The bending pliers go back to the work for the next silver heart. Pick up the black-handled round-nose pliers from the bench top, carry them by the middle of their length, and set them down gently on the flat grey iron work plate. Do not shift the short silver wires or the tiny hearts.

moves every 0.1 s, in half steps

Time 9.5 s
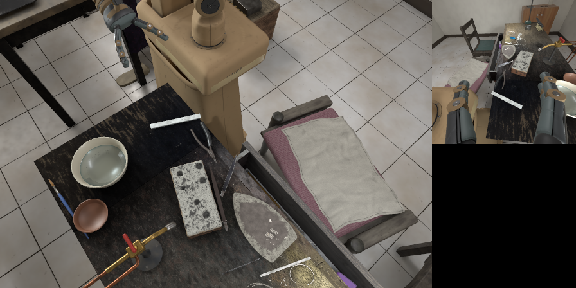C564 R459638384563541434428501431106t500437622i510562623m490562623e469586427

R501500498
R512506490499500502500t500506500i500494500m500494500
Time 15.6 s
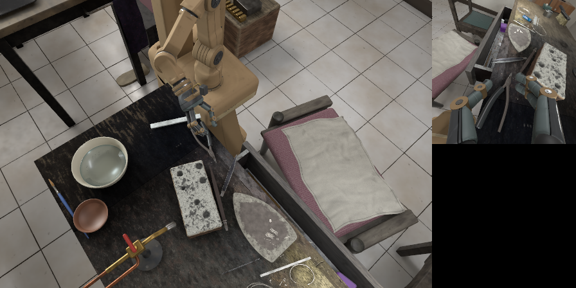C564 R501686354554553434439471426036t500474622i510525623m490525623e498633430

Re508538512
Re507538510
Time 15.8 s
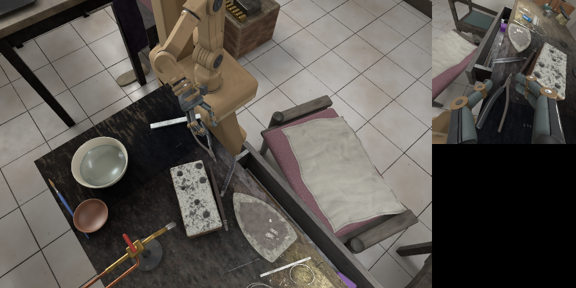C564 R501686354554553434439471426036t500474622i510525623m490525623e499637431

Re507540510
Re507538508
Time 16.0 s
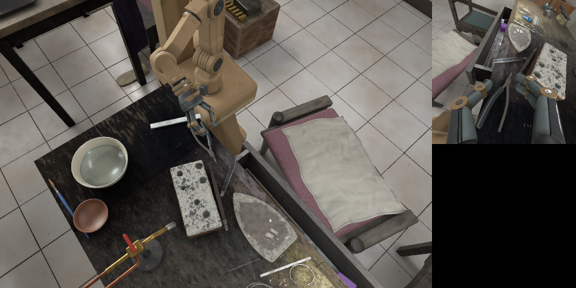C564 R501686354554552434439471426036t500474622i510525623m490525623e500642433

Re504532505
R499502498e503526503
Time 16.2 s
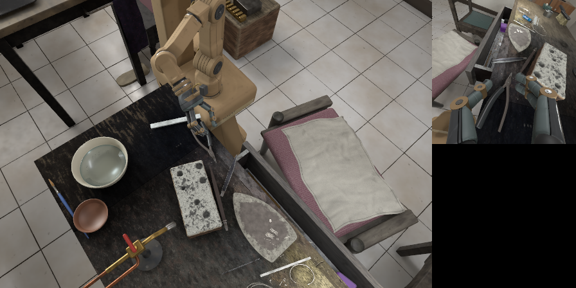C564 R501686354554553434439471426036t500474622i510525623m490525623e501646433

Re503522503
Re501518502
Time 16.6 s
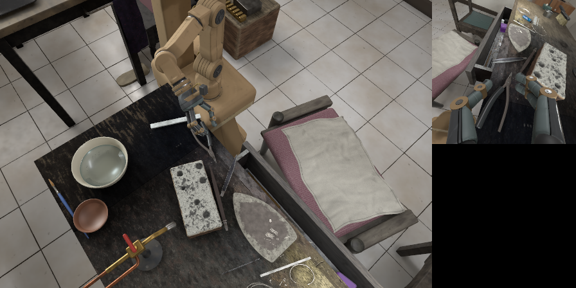C564 R501686354554552434439471426036t500474622i510525623m490525623e501650434

R501504498e500510500
Re500510500
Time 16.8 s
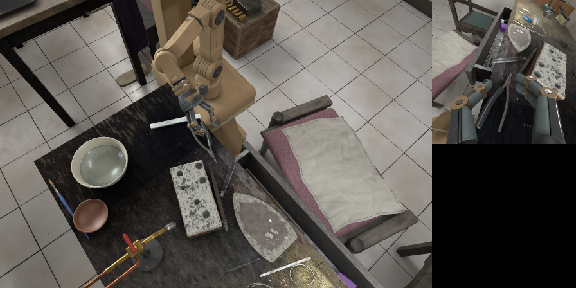C564 R501686354554552434439471426036t500474622i510525623m490525623e501651434

hold
hold
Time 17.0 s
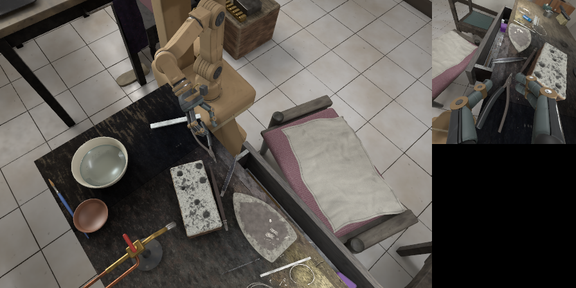C564 R501686354554552434439471426036t500474622i510525623m490525623e501652434

hold
R500508500500510500500t500501500i500498500m500498500
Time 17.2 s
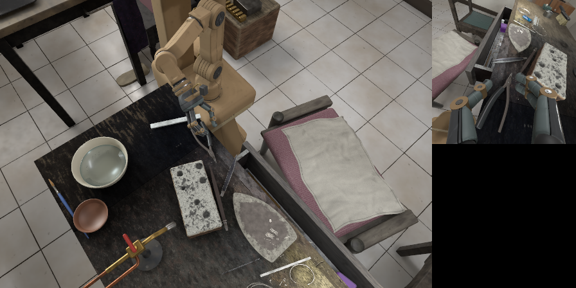C564 R501686354554552434438471427036t500474622i510525623m490525623e501652434

R502516501500520500500t500505500i500495500m500495500
R505522503500526500500i500495500m500495500
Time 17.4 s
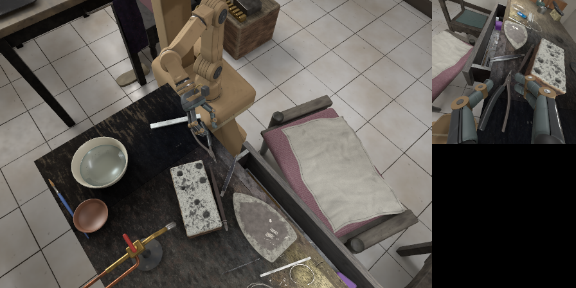C564 R501688355548552429432471433031t500477622i510522623m490522623e504652437

R505526503501530502500t500505500i500495500m500495500
R504528501501534502500i500498499m500498499
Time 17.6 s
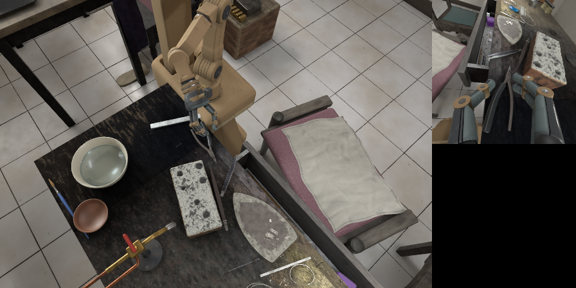C564 R501691355538552424424470442025t500479622i510519623m490519623e506653442

R504530501500534500500t500511497i500491498m500491498
R502532501502532499500t500502499i500498499m500498499
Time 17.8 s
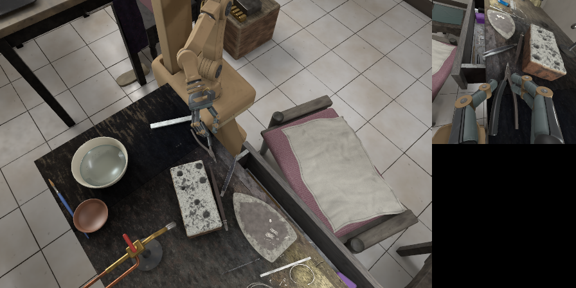C564 R502695355528552419417471452017t500484621i510516622m490516622e507654447

R502532499502530499500t500509497i500492498m500492498
R500532500501518502500t500497502i500502501m500502501
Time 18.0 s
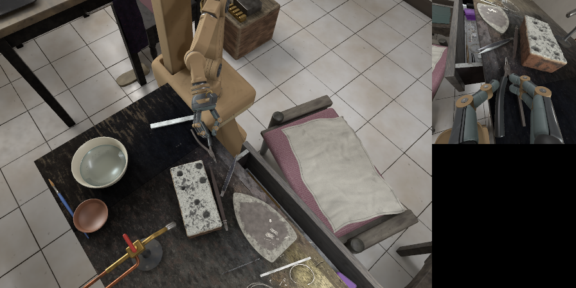C564 R502698355520552417413471461012t500487620i510513622m490513622e506655451

R498532501
R499528498t500495502
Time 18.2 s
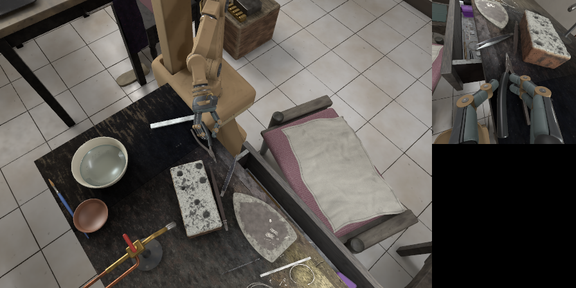C564 R502701356519552417412470462018t500483622i510516623m490516623e506655451

R499520496
R499510496
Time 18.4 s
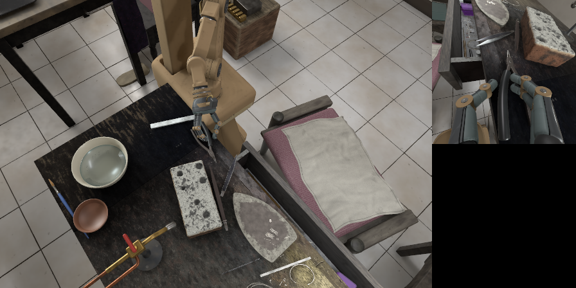C564 R502703356519552417412470462020t500482622i510517623m490517623e505655450

R499504498
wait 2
Rt500502500i500498500m500498500
Rt500504500i500495500m500495500
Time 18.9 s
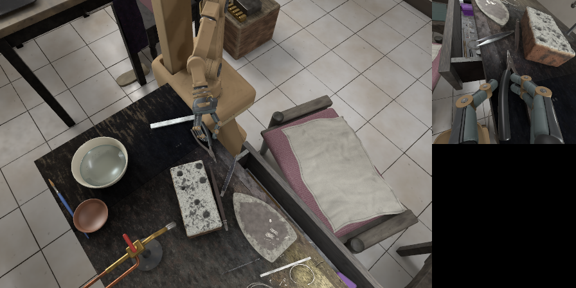C564 R502703356519552417412471462019t500483622i510516623m490516623e505655450

R499504496t500504500
R499504496500500500500t500504500i500495500m500495500
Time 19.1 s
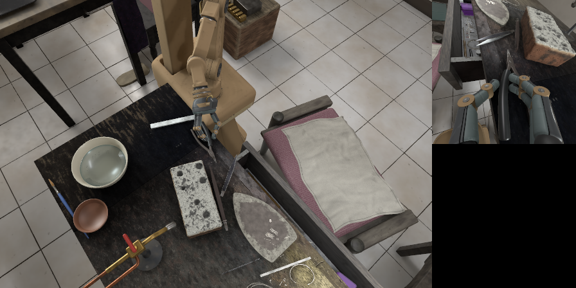C564 R502703356519552417412471462013t500486622i510513623m490513623e505655450

Rt500504500i500495500m500495500
Rt500499500i500495500m500495500
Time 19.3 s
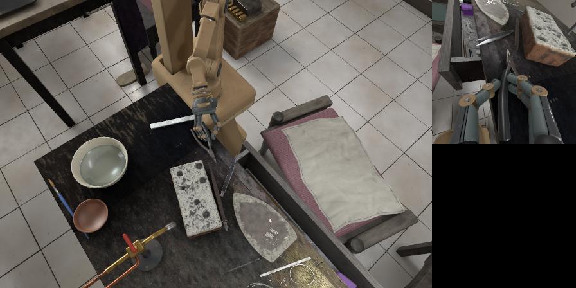C564 R502703356519552417412471462009t500488622i510511623m490512623e505655450

Ri500495500m500500499
Ri500495500m500500499
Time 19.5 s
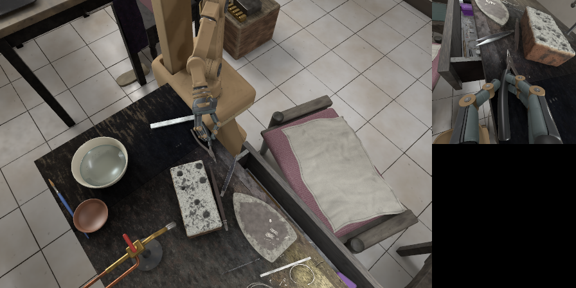C564 R501703356519552417412471462008t500487622i510508623m490512624e505655450

Ri500495500
Rt500506498i500495498m500493498
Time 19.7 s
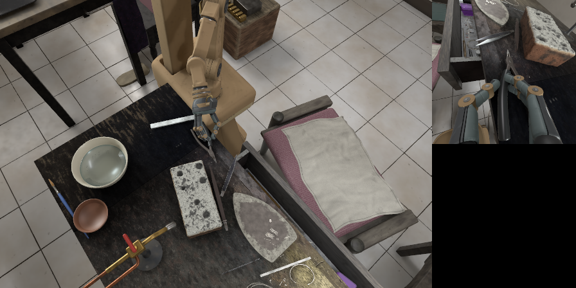C564 R501703356519552416412471462009t500486622i510507624m490512623e505655450

Rt500514495i500490495m500488496
Rt500520490i500486491m500484493
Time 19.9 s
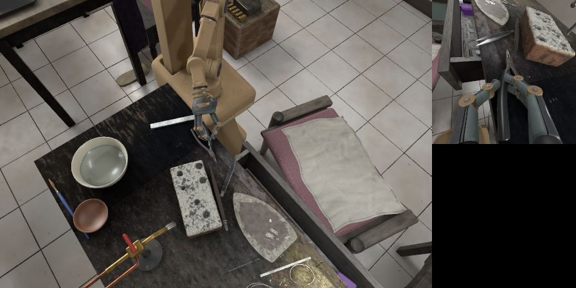C564 R501703356519552416412471462006t500488621i510506623m490510623e505655450

Rt500518491i500486492
Rm500483493
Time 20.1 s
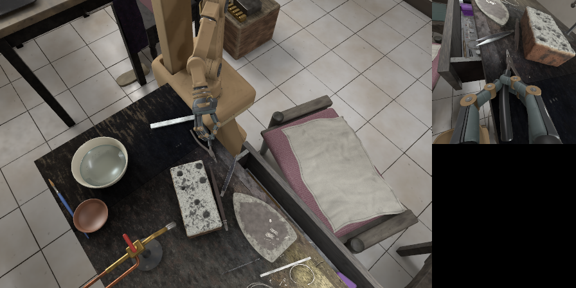C564 R502703356519552416412471462000t500491620i510498618m490511623e505655450

Rt500513494i500496499m500483493
Rt500515493i500496499m500481492
hold
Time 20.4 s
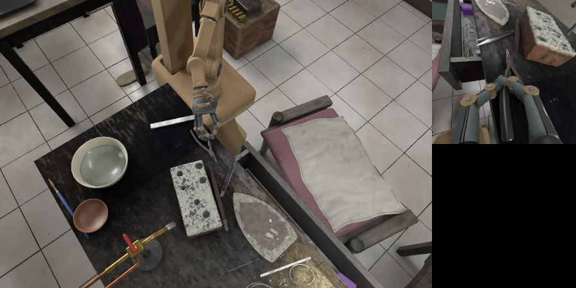C564 R502703356519552417412470462000t500491621i510496619m490511623e505655450

hold
Rt500515492i500495497m500480491
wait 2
R499498498501498502500
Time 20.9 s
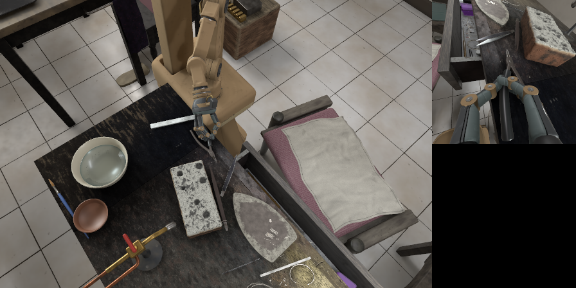C564 R502703356519552417412470462000t500491621i510496619m490511623e505655450

R501490496500496506500
R502478493499494509500t500513494i500498499m500482493
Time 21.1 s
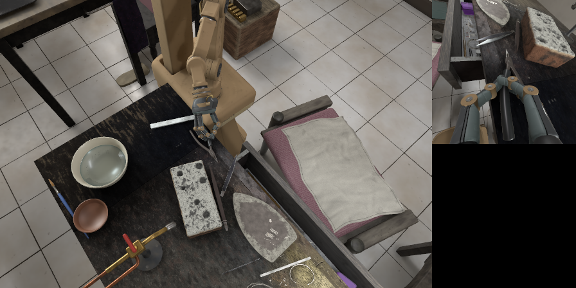C564 R502702355519552417414469461000t500491621i510496619m490511623e505655450

R507466488496490514500t500507497i500502501m500486495
R514452471494488523500t500504499i500503502m500488496
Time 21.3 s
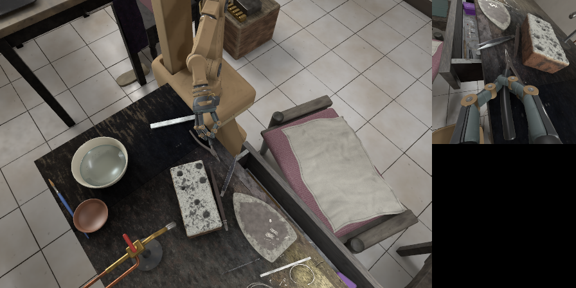C564 R502699354519552417417464458000t500491621i510497619m490512624e505655451

R523442451494486527500t500507497i500501500m500486494
R533444436494490523500t500510495i500498499m500485493
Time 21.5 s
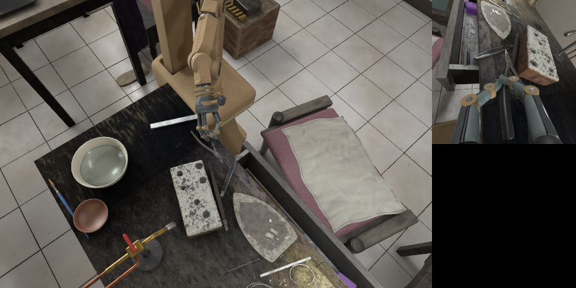C564 R505692349518553417424454455001t500490622i510498620m490511624e502654448

R541450423495498516500t500512494i500497498m500484492
R547460414497504509500t500514494i500496498m500482492
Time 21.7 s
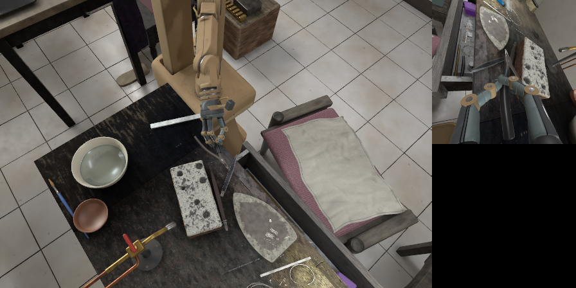C564 R509687341515553416427449454000t500490621i510497619m490511624e500652441

R548472412497508503500t500515492i500495497m500481490
R550484411496510499500t500516492i500495497m500480490
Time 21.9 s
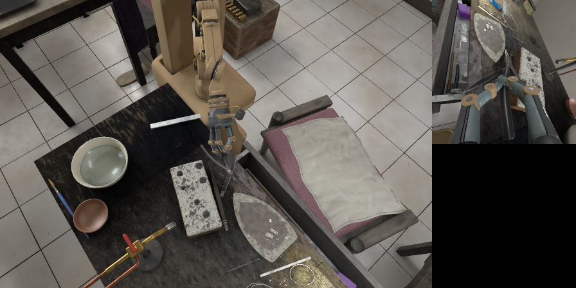C564 R514684331511553416427447457000t500491621i510497619m490511624e500651431

R550494411498510499500i500495497m500479490
R548502410498510499500
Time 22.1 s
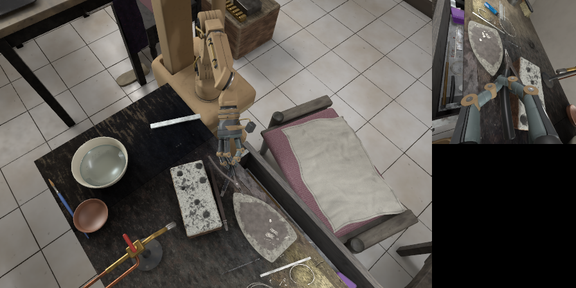C564 R519683321508552415425447460000t500491621i510496618m490511624e502653421

R545510409498510499500
R546520411498510499500
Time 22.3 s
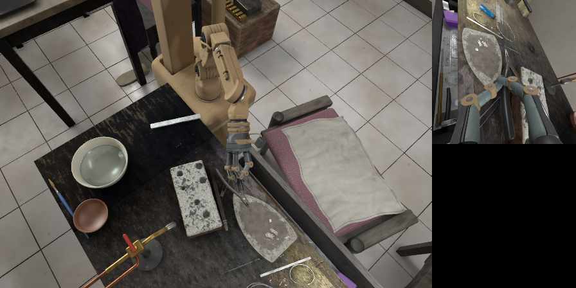C564 R524683311505552415424447463000t500491621i510496618m490511624e506656410

R545526415498510499500
R538532426498510499500
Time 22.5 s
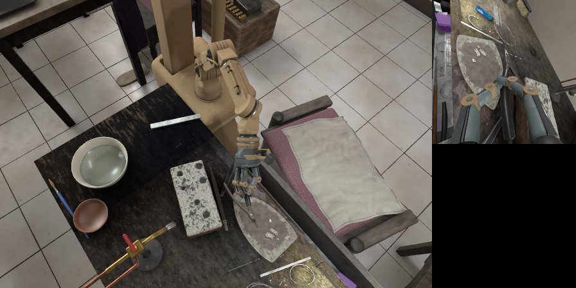C564 R529686302501552415422447467000t500491621i510496618m490511624e511662400

R530536441498508499500
R521534458
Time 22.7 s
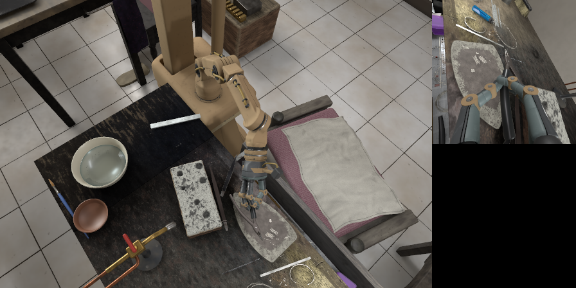C564 R533690295498551414421447470000t500491621i510496618m490511624e515669393

R513528473498502501500
R504516486
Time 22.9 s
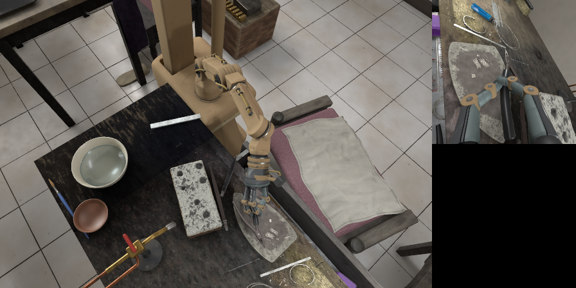C564 R534693292498551414420447471000t500491621i510496618m490511624e516674390

hold
hold
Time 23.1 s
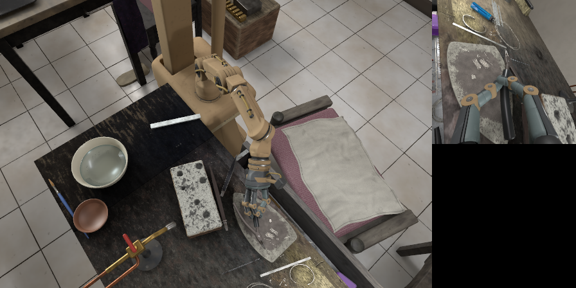C564 R535694292498551414421447471000t500491621i510496618m490511624e517674389

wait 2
Rt500515493m500478489
hold
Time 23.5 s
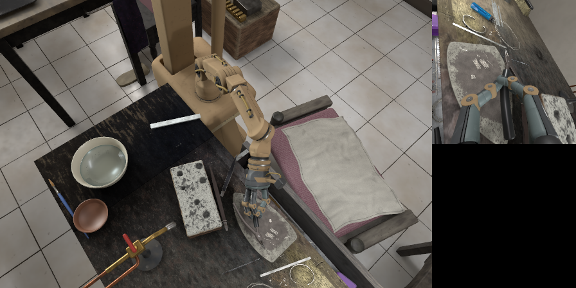C564 R534694292498551414421447471000t500491621i510496618m490511624e517674389

hold
R500504500501506491500
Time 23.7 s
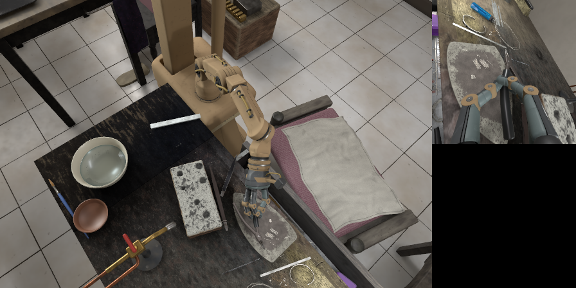C564 R534694292498551414420448471000t500491621i510496618m490511624e517674389

R502510501501510483500
R502514501500514479500
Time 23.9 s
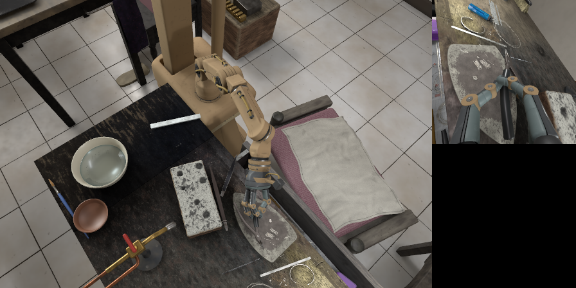C564 R535695292497551414415454475000t500491621i510496618m490511624e517674389

R502516501499516477500
R502516499499514477500
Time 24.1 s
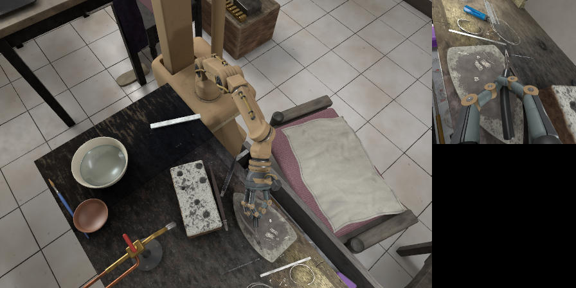C564 R535697292497551414410462481000t500491621i510496618m490511624e517674390

R500514500499512482500
R500512500499508490500
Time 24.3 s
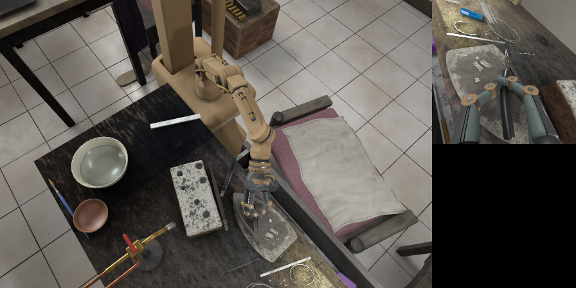C564 R535699292496551414407467485000t500491621i510496618m490511624e517674390

R500510500
R500508500
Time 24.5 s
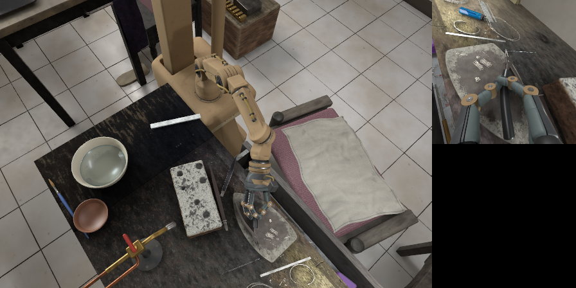C564 R535700292496551414406468485000t500491621i510496618m490511624e517674390

R498506501
R498504501
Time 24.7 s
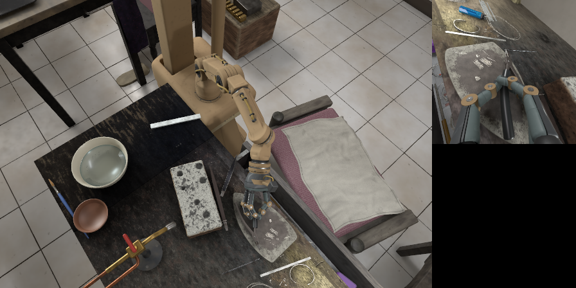C564 R535700292496551414406468485000t500491621i510496618m490511624e517673390

hold
hold
Rt500511495i500496498m500483492
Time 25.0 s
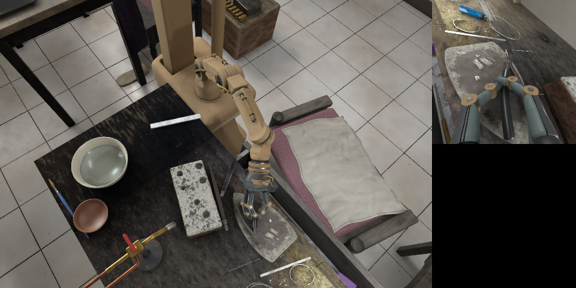C564 R535700292496551414406468485000t500491621i510496618m490511624e517673390

Rt500504499i500499500m500494498
Rt500499500i500501500m500501500
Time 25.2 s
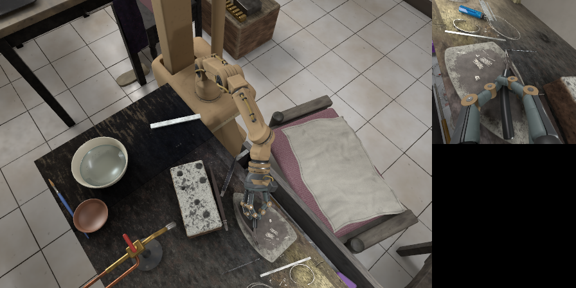C564 R535700292496551414406468485000t500490622i510496619m490512624e517673390

Rt500499500i500501500m500501500
Rt500498500i500502500m500501500
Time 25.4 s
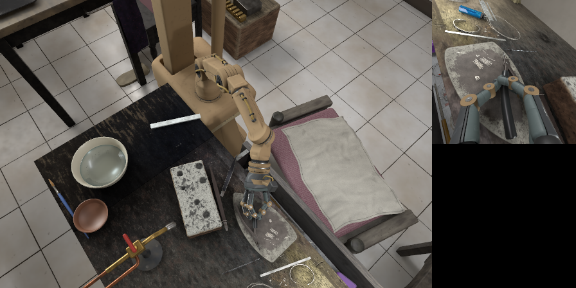C564 R535700292496551414406468485002t500489622i510497619m490513624e517673390

Ri500503500m500502500
R499502498t500498499i500507501
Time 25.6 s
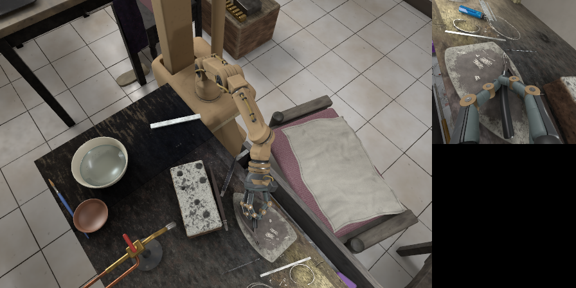C564 R535700292496551414406468485004t500488622i510499619m490514624e517673390

Rt500499500i500511503m500501499
Rt500499500i500511503m500499499
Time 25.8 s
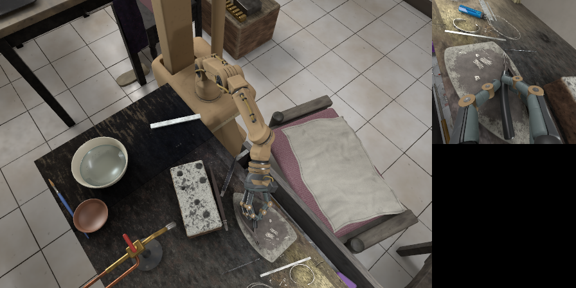C564 R535701292496551414406468485008t500487622i510505620m490514624e517674390

Ri500509503
R500498500t500497501i500508502m500501500
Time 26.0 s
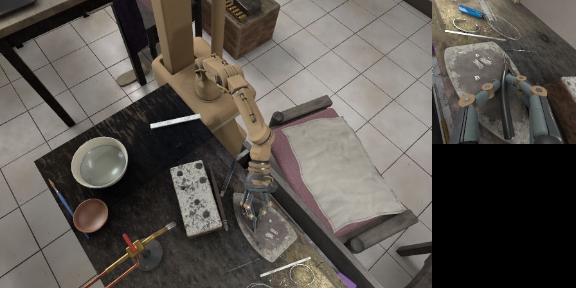C564 R535701292496551414406468485011t500487622i510510622m490514623e517674390

R500492500
R500482500t500497500i500504501m500502500
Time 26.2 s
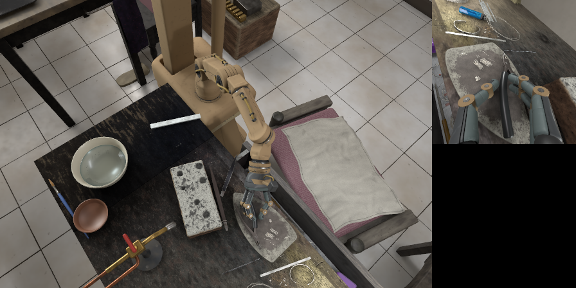C564 R535699292496551414406468485015t500485622i510514623m490514623e517674390

R498468501t500494500i500506501m500505500
R497452505t500498500i500503500m500502500
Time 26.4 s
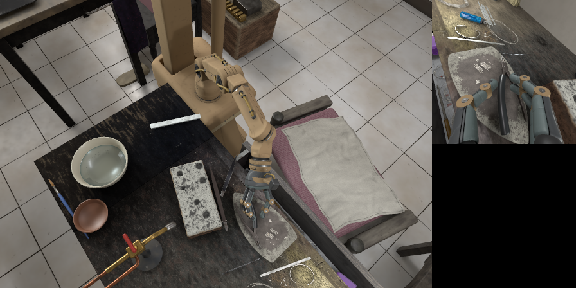C564 R535695292496551414406468485020t500482622i510516623m490517623e517674390

R494434514502500499500t500494500i500507500m500507500
R491422526504500499500t500490500i500511500m500511500
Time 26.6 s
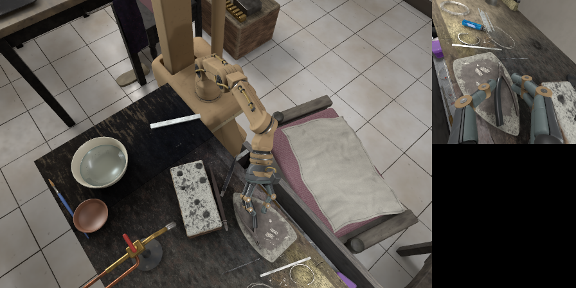C564 R534687295496552415406468485026t500479622i510519623m490520623e517673390

R488422541506500500500t500487500i500514500m500514500
R486430550506500500500t500490500
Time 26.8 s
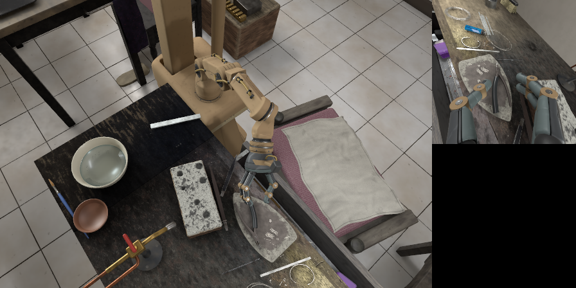C564 R533678300496554416406469484042t500471622i510528623m490528624e517672391

R486446550
R486466544504500499500
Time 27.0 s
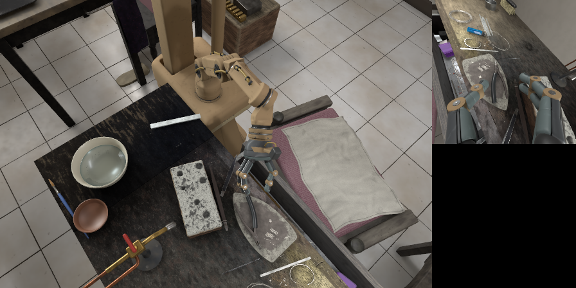C564 R532673306497555416406469484049t500468622i510531623m490531623e515667395

R491484526
hold
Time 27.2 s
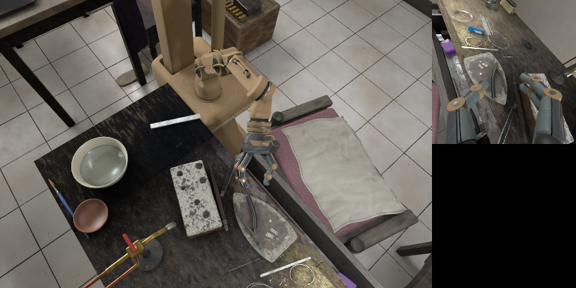C564 R531672308497555417406470483049t500468622i510531623m490532623e514664398

hold
hold
